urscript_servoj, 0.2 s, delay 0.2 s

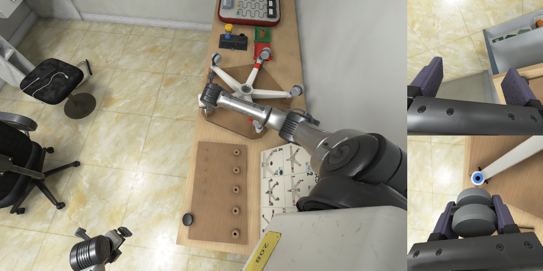R joints 9 38 -16 90 17 -76 60, 490 -456 204, 30 -29 -91, -70 -72 0, 51. L joints 7 26 -31 101 26 -94 33, 393 217 167, 0 0 -100, 0 -100 0, 94. Torso joints 626. Base. Head -52 66. Camera 197 -47 952, 25 -32 -91, -79 -62 0
servoj([0.1578, 0.6600, -0.2810, 1.5678, 0.3051, -1.3239, 1.0397]) # right
rq_move(115) # right
servoj([0.1292, 0.4489, -0.5410, 1.7692, 0.4515, -1.6380, 0.5729]) # left
rq_move(0) # left
set_torso([0.626])
set_base([0.000, 0.000, 0.0000])
set_head([-0.9072, 1.1521])

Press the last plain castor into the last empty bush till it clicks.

servoj([0.1099, 0.6521, -0.3084, 1.5637, 0.0348, -1.1639, 1.1695]) # right
rq_move(142) # right
